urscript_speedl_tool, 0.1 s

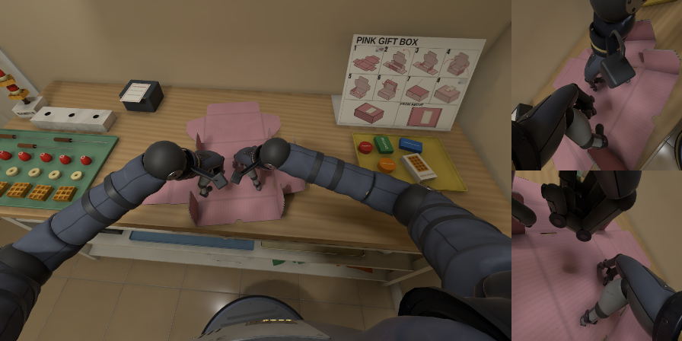R -31 589 409, 0 100 1, -63 -1 78, 71, tips 12 -13 122, 20 103 125, 6 43 74, -10 79 121, -21 39 60. L -111 520 336, -2 100 -4, -42 -5 -91, 5, tips 16 -19 106, 20 -35 72, 6 -44 74, -10 -40 66, -21 -39 60. Base. Head -8 54. Camera 601, 0 81 59, 100 0 0

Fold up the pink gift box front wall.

speedl(in_tool([0.000, 0.000, 0.000, 0.00, 0.00, 0.00]), a=5) # right
rq_move(105) # right
set_thumb([0.000, 0.000, 0.000]) # right
set_index([0.000, 0.000, 0.000]) # right
set_middle([0.000, 0.000, 0.000]) # right
set_ring([0.000, 0.000, 0.000]) # right
set_little([0.000, 0.000, 0.000]) # right
speedl(in_tool([0.063, 0.107, 0.037, 0.00, 0.00, 0.00]), a=5) # left
rq_move(240) # left
set_thumb([0.000, 0.000, 0.000]) # left
set_index([0.000, 0.000, 0.000]) # left
set_middle([0.000, 0.000, 0.000]) # left
set_ring([0.000, 0.000, 0.000]) # left
set_little([0.000, 0.000, 0.000]) # left
set_base([0.000, 0.000, 0.00])
set_head([0.00, 0.00])
